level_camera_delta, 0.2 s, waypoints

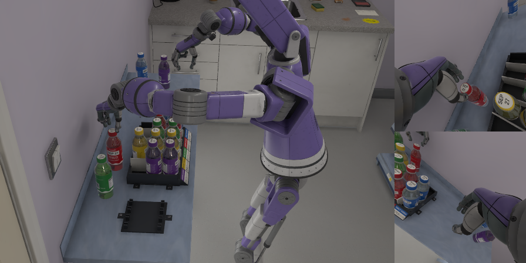R -30 839 1669, 0 100 0, -99 0 -11, 39, tips 15 20 124, 24 74 125, 7 74 125, -10 40 66. L -285 888 1280, -1 100 2, 75 2 -66, 39, tips 15 -20 124, 24 -74 125, 6 -74 125, -10 -40 66. Base. Camera 1082, 1 58 82, 100 -3 0

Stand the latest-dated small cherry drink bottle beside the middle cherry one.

R500500500500500500499t500500500i500500500m500499500r500500500 L500512500500500500499t500498500i500501500m500502500r500500500 B500500500
